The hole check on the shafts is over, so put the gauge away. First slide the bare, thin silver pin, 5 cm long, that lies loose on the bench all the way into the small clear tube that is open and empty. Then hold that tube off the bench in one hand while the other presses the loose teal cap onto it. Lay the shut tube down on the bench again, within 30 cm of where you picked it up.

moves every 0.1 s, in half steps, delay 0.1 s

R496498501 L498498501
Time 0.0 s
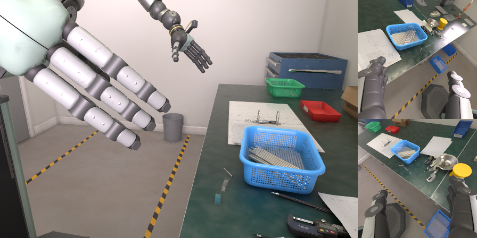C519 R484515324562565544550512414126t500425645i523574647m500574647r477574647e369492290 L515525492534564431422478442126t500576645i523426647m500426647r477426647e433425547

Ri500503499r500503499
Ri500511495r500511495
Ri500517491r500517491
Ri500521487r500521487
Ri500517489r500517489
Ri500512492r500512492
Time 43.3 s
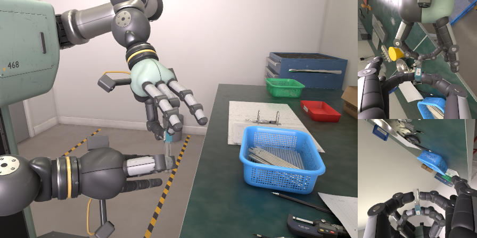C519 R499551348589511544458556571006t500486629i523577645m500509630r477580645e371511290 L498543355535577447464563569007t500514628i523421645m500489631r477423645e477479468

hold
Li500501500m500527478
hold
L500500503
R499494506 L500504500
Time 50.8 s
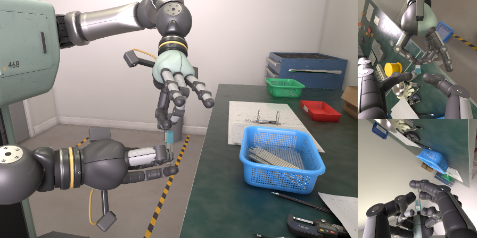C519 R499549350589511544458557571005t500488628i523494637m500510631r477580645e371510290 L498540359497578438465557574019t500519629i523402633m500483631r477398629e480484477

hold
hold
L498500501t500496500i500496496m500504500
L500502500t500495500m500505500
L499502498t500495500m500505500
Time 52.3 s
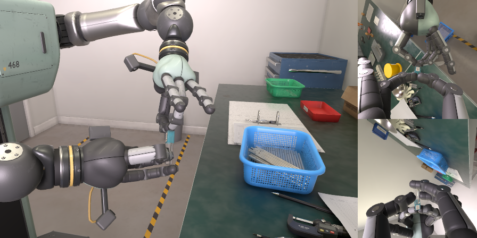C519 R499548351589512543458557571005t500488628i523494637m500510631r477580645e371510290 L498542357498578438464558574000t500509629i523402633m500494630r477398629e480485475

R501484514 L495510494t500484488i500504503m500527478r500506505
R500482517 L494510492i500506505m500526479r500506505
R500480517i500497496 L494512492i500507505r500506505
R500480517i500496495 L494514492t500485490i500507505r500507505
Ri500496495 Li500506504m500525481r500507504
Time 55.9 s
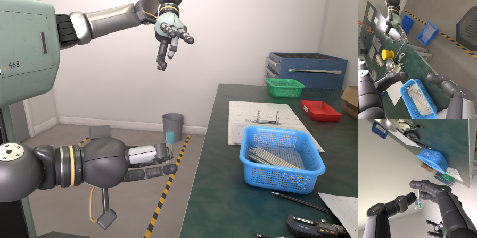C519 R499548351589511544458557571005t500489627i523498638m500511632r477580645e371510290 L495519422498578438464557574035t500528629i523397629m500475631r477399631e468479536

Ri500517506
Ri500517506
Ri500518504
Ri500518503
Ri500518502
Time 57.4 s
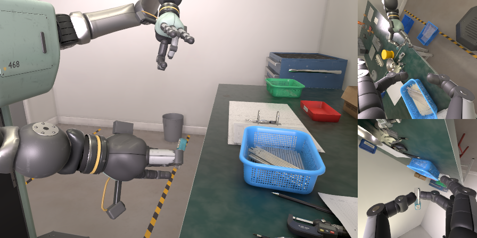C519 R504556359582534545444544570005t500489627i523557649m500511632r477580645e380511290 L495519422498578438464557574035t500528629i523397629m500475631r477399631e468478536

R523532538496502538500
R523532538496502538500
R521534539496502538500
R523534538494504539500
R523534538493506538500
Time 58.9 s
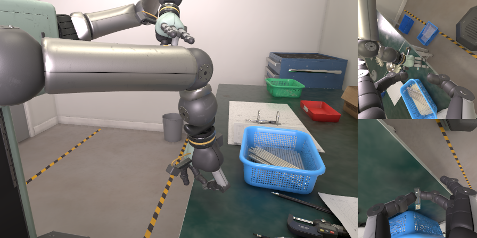C519 R522588387514596525438489577005t500489627i523557649m500511632r477580645e448508334 L495519423498578438464557574035t500528629i523397629m500475631r477399631e468478536

R500502500
hold
hold
hold
hold
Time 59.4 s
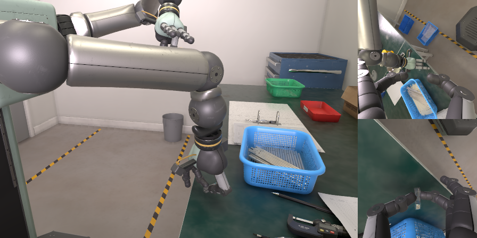C519 R522591388509597523440487579005t500489627i523557649m500511632r477580645e451507340 L495519423498578438464558574035t500528629i523397629m500475631r477399631e468479536

hold
R498498497
hold
hold
hold
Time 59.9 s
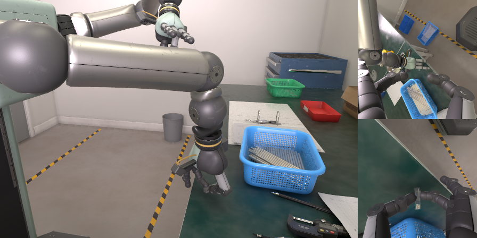C519 R523591388509597523440487579005t500489627i523557649m500511632r477580645e451507340 L495519423498578438464558574035t500528629i523397629m500475631r477399631e468479536

Ri500509499
Ri500517496
Ri500517495
Ri500515495
Ri500510497
Ri500507498
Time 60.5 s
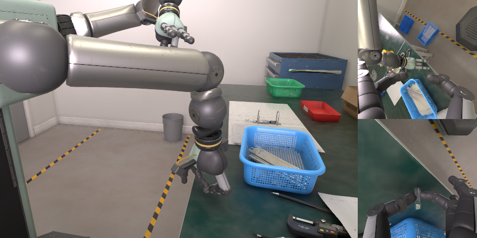C519 R523591388509597523440487579004t500490627i523574644m500512632r477580645e451507340 L495519423498578438464558574035t500528629i523397629m500475631r477399631e468479536

Ri500506498
Ri500506498
hold
hold
R497500500
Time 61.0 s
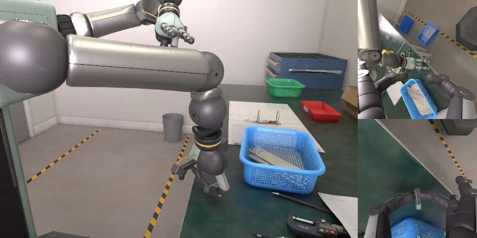C519 R523591388509597523440487579006t500488628i523585641m500511631r477580645e451507340 L495519423498578438464558574035t500528629i523397629m500475631r477399631e468479536

R496506501
R496508501
R497506500
R499504498
R497504500
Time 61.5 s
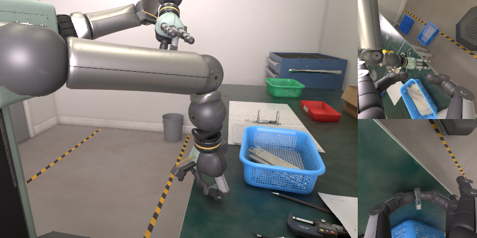C519 R522592388509597523440487579006t500488628i523586641m500511631r477580645e451508340 L495519423498578438464558574035t500528629i523397629m500475631r477399631e468479536

R497504500
R497504500
hold
R498502501
R498504501
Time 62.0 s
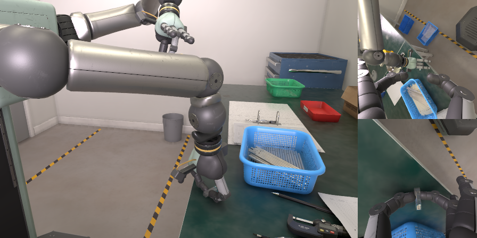C519 R523594388509597523440487579006t500488628i523586641m500511631r477580645e451508340 L495519423498578438464558574035t500528629i523397629m500475631r477399631e468479536

R497498500
hold
hold
hold
hold
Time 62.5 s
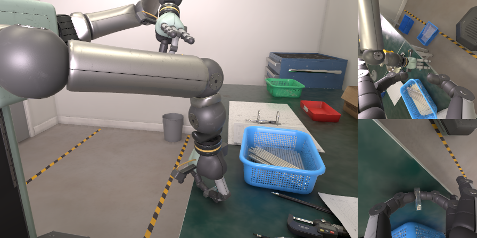C519 R523594388509597523440487579006t500488628i523586641m500511631r477580645e451508340 L495519423498578438464558574035t500528629i523397629m500475631r477399631e468479536

hold
Rt500513491i500503498m500481488
Rt500506496i500502499m500490495
Rt500499500i500499500m500499500
Ri500498501m500501500
Rt500499500
Rt500499500m500501500
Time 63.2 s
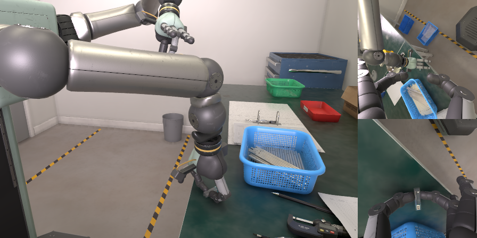C519 R523594388509597523440487579009t500486629i523586640m500513632r477580645e451508340 L495519423498578438464558574035t500528629i523397629m500475631r477399631e468479536

Rt500498500m500501500
Rt500494500i500503498m500505499r500504498
Rt500489501i500510494m500509499r500512493
Rt500486500i500513492m500509499r500513492
Rt500487501i500511492r500511493
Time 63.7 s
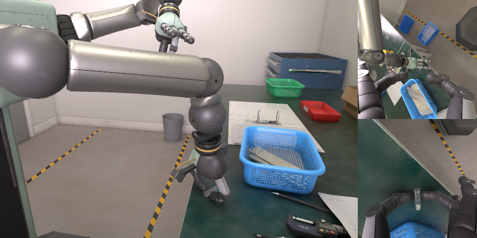C519 R523594388509597523440487579021t500481628i523591637m500519631r477587641e451508340 L495519423498578438464558574035t500528629i523397629m500475631r477399631e468479536

Rt500489500i500508494r500509493
Ri500505496m500501500r500508494
Rt500495501r500504496
Rt500498501i500501499
Rt500499502r500504497
Rt500501502
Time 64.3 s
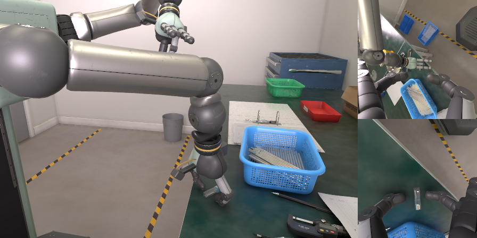C519 R522594388510597523440488579036t500470628i523602630m500523630r477596635e451508340 L495519423498578438464558574035t500528629i523397629m500475631r477399631e468479536

Rt500502502
R497498500t500502502r500504496
R497490500t500503502r500504496
R494482499t500503501
R492464496t500503500e497476492
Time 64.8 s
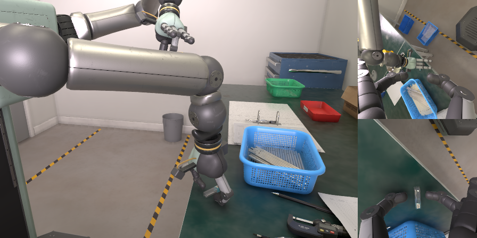C519 R523592388510597523440488579033t500472630i523602629m500523630r477598633e451508340 L495519423498578438464557574035t500528629i523397629m500475631r477399631e468479536

R490446493e499458488
R478434491t500502499e492448476
R462434488e482448461
R455444489e477454462
R454460492501502502500e478466467
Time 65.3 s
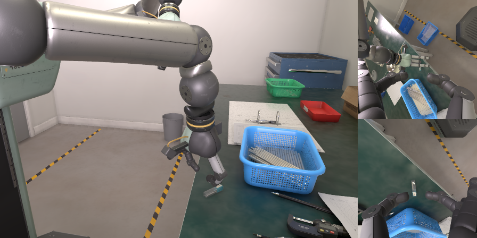C519 R517578386510597523440488579031t500475629i523602629m500523630r477598633e448497333 L495518423498578438464558574035t500528629i523397629m500475631r477399631e468479536

R468480496e487480482
R486492498
hold
R500498500
hold
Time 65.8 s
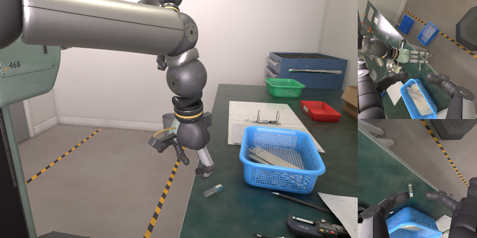C519 R511574385509597523441487579030t500475629i523602629m500523630r477598633e444492328 L495519423498578438464557574035t500528629i523397629m500475631r477399631e468479536

hold
hold
hold
hold
hold
